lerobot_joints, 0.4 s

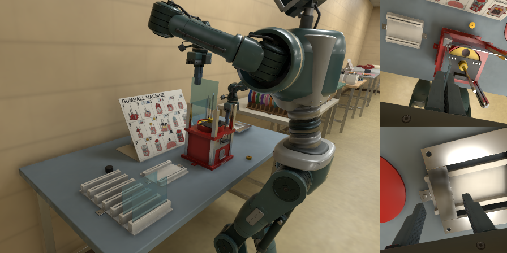R joints 66 55 -93 69 -95 63 16, 492 -416 789, 1 0 -100, 0 -100 0, 56. L joints 110 28 -97 107 108 -88 -103, 400 69 1090, -1 0 -100, -1 -100 0, 2. Torso joints 436. Base. Camera -232 909 1255, 58 -74 -33, -77 -63 6
{"right_j1.pos": 66.1, "right_j2.pos": 54.9, "right_j3.pos": -93.4, "right_j4.pos": 69.3, "right_j5.pos": -95.4, "right_j6.pos": 63.4, "right_j7.pos": 16.4, "right_grip.pos": 51, "left_j1.pos": 109.8, "left_j2.pos": 28.1, "left_j3.pos": -96.8, "left_j4.pos": 106.8, "left_j5.pos": 107.7, "left_j6.pos": -87.6, "left_j7.pos": -103.2, "left_grip.pos": 2, "t1.pos": 436.3, "forward.pos": 0.0, "left.pos": 0.0, "turn_left.pos": 0.0}

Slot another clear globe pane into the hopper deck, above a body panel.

{"right_j1.pos": 66.2, "right_j2.pos": 54.9, "right_j3.pos": -93.4, "right_j4.pos": 69.2, "right_j5.pos": -95.4, "right_j6.pos": 63.5, "right_j7.pos": 16.3, "right_grip.pos": 51, "left_j1.pos": 105.7, "left_j2.pos": 28.0, "left_j3.pos": -100.7, "left_j4.pos": 108.5, "left_j5.pos": 102.5, "left_j6.pos": -82.8, "left_j7.pos": -102.1, "left_grip.pos": 0, "t1.pos": 436.0, "forward.pos": 0.0, "left.pos": 0.0, "turn_left.pos": 0.0}
